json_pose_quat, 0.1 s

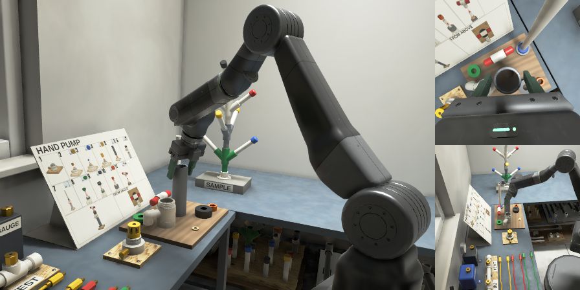R 723 -36 159, 36 2 -93, 5 -100 0, 70. Base. Camera -146 614 476, 72 -67 -20, -67 -74 6
{"arm": {"position": [0.723, -0.036, 0.159], "rotation": [0.004, -0.982, -0.023, -0.185], "gripper": 0.070}, "base": [0.000, 0.000, 0.000]}

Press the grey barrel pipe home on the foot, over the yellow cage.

{"arm": {"position": [0.725, -0.036, 0.154]}}
